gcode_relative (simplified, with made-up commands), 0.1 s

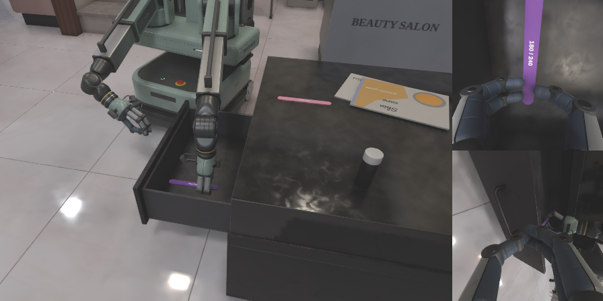R 601 156 282, -3 81 -59, -2 59 81, 0, tips 0 -4 144, 12 4 146, -12 4 146. L 666 443 190, 0 0 -100, -97 -26 0, 13, tips 0 17 129, 12 -13 130, -12 -13 130. Camera 1281 804 944, -69 -33 -64, -44 90 1

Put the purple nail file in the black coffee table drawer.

T1 G91 G1 X0.0 Y0.0 Z-9.2
T2 G91 G1 X0.0 Y0.2 Z-9.2 A0.0 B0.0 C0.0 S0.0
